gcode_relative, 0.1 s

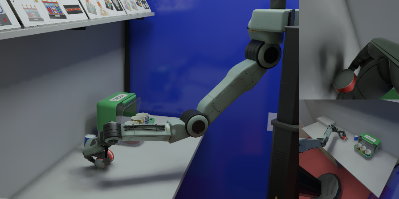R 506 538 37, 30 -54 -79, 87 50 0, 32, tips 19 20 149, 19 90 150, 8 52 88, -13 49 78. Base. Camera -827 1387 742, 74 -63 -26, -65 -76 1

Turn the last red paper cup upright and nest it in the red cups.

G91 G1 X0.0 Y0.0 Z0.0 A0.0 B0.0 C0.0 S31.2
